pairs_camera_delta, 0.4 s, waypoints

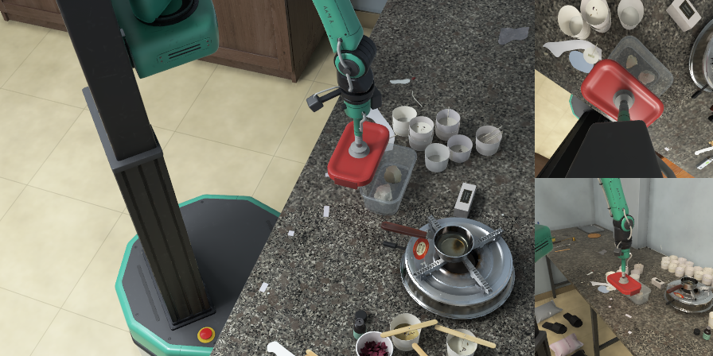R 196 -54 1725, 11 64 76, 37 68 -63, 0. Camera 1402, -10 -64 -76

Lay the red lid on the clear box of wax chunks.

position x=+58 y=+20 z=-14 rotation rx=+0.0 ry=+0.2 rz=-0.1
